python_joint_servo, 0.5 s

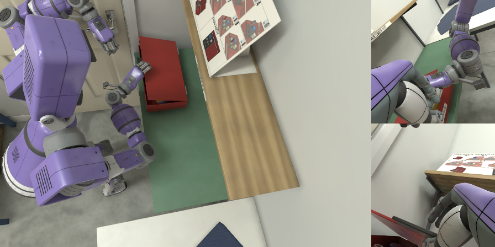R joints 69 -1 -91 99 -51 -72 97, 448 244 157, 72 47 -51, 54 7 84, 27, tips 15 27 124, 21 69 125, 4 68 125, -13 69 122. L joints 149 105 -101 125 -56 81 137, 315 312 272, 4 -8 -100, -37 92 -9, 13, tips 15 -33 125, 21 -60 126, 4 -61 125, -13 -61 121. Torso joints 422. Base. Camera 259 -389 1113, 24 28 -93, 89 -43 11
right.servo_j([1.204, -0.019, -1.588, 1.724, -0.894, -1.253, 1.689])
right.gripper.move(0.027)
right.move_thumb(0.015, 0.027, 0.124)
right.move_index(0.021, 0.069, 0.125)
right.move_middle(0.004, 0.068, 0.125)
right.move_ring(-0.013, 0.069, 0.122)
left.servo_j([2.598, 1.841, -1.760, 2.186, -0.970, 1.405, 2.385])
left.gripper.move(0.013)
left.move_thumb(0.015, -0.033, 0.125)
left.move_index(0.021, -0.060, 0.126)
left.move_middle(0.004, -0.061, 0.125)
left.move_ring(-0.013, -0.061, 0.121)
torso.move(0.422)
base.move(0.000, 0.000, 0.000)

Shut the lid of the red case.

right.servo_j([1.192, -0.010, -1.649, 1.680, -0.957, -1.216, 1.709])
right.move_thumb(0.016, 0.026, 0.124)
right.move_ring(-0.013, 0.070, 0.122)
left.servo_j([2.597, 1.841, -1.761, 2.186, -0.971, 1.404, 2.385])
left.move_middle(0.004, -0.060, 0.126)
